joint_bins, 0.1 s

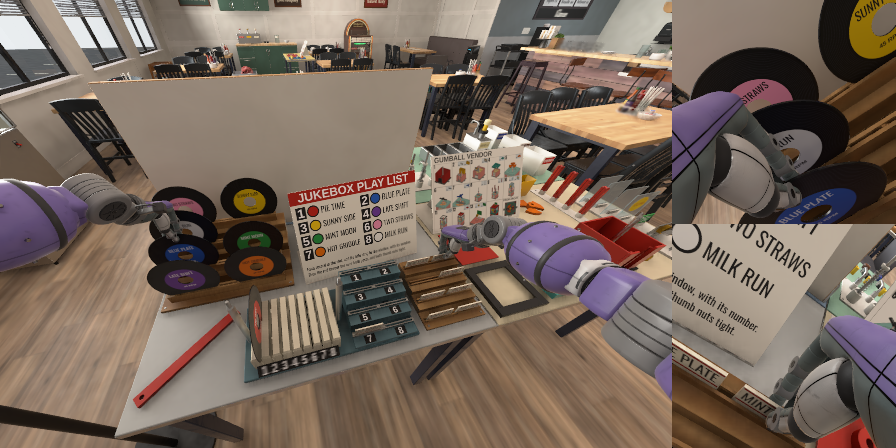R joints 79 37 -76 48 86 -35 -17, 642 -286 88, 0 0 -100, 94 35 0, 0, tips 15 38 125, 21 52 126, 4 53 125, -13 52 122. L joints 92 77 -89 89 59 -46 47, 518 483 213, 0 0 -100, -94 -35 0, 0, tips 15 -38 125, 21 -53 126, 4 -53 125, -13 -53 122. Torso joints 483. Base. Head 6 42. Camera 142 9 641, 73 8 -67, 11 -99 0

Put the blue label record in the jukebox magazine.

128 128 128 128 128 128 128 0 128 130 127 128 127 128 128 127 128 128 128 128 128 128 128 128 128 128 128 0 128 123 127 128 130 127 128 127 127 128 128 128 128 128 128 128 128 128
